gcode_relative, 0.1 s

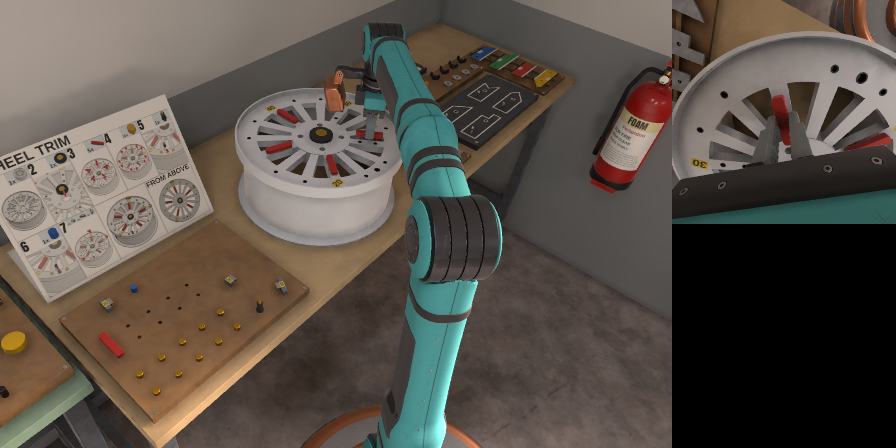R 578 -383 184, 1 0 -100, -67 74 -1, 14. Base. Camera -105 459 919, 48 -53 -70, -69 -72 8

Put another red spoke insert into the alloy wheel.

G91 G1 X0.1 Y-0.1 Z-2.2 A0.0 B0.0 C0.0 S0.0
